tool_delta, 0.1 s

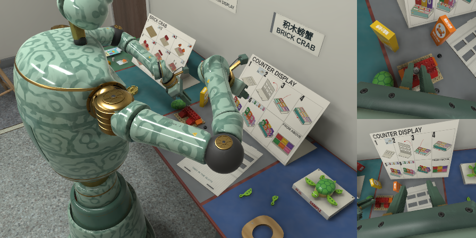R 208 629 864, 52 71 47, 67 0 -75, 44. L 42 865 1120, 60 80 -1, -3 1 -100, 14. Base. Camera 956, 0 66 75, 100 0 0

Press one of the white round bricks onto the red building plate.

R500500500 L500499499500500500486 B500500500
